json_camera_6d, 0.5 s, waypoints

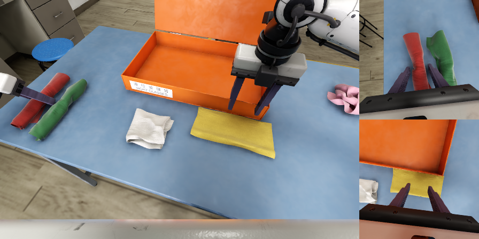R 179 -35 462, 1 55 84, 96 22 -16, 61. L -486 -72 591, 11 21 97, 96 21 -16, 62. Base. Head 0 55. Camera 461, 0 -57 -82
{"right": {"position": [0.179, -0.035, 0.462], "rotation": [0.274, -0.805, 0.527, 0.962, 0.225, -0.157], "gripper": 0.061}, "left": {"position": [-0.486, -0.072, 0.591], "rotation": [0.238, -0.954, 0.181, 0.965, 0.211, -0.159], "gripper": 0.062}, "base": [0.000, 0.000, 0.000], "head": [-0.001, 0.959]}

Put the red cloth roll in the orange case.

{"right": {"position": [0.173, -0.028, 0.464], "rotation": [0.289, -0.783, 0.551, 0.957, 0.236, -0.168], "gripper": 0.061}, "left": {"position": [-0.485, -0.072, 0.591], "rotation": [0.238, -0.954, 0.181, 0.965, 0.211, -0.159], "gripper": 0.062}, "base": [0.000, 0.000, 0.000], "head": [0.000, 0.959]}
